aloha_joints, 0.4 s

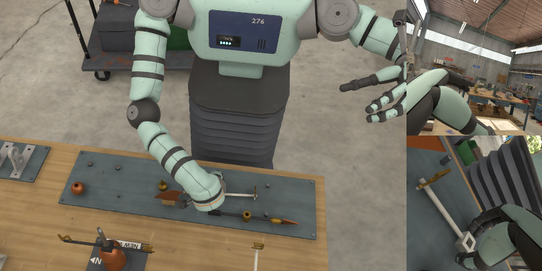R joints 53 13 -47 66 132 -138 -83, 392 -15 17, -3 26 -97, -100 -9 1, 36, tips 13 15 104, 20 63 105, 5 63 105. L joints 54 77 -10 115 87 -43 93, 506 197 565, 34 -89 -29, -88 -20 -42, 81, tips 13 10 103, 18 -89 104, 3 -89 105. Torso joints 283. Base. Camera 943 23 997, -61 -9 -79, -15 99 0
[0.950, 1.338, -0.169, 2.007, 1.522, -0.745, 1.618, 1.00, 0.013, 0.010, 0.103, 0.018, -0.089, 0.104, 0.003, -0.089, 0.105, 0.928, 0.220, -0.824, 1.150, 2.310, -2.403, -1.452, 0.44, 0.013, 0.015, 0.104, 0.020, 0.063, 0.105, 0.005, 0.063, 0.105, 0.283, 0.000, 0.000, 0.000]

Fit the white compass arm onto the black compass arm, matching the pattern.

[0.951, 1.335, -0.171, 2.004, 1.523, -0.745, 1.615, 1.00, 0.013, 0.010, 0.103, 0.018, -0.089, 0.104, 0.003, -0.089, 0.105, 0.922, 0.209, -0.821, 1.138, 2.285, -2.401, -1.471, 0.44, 0.013, 0.016, 0.104, 0.020, 0.062, 0.105, 0.005, 0.062, 0.105, 0.283, 0.000, 0.000, 0.000]
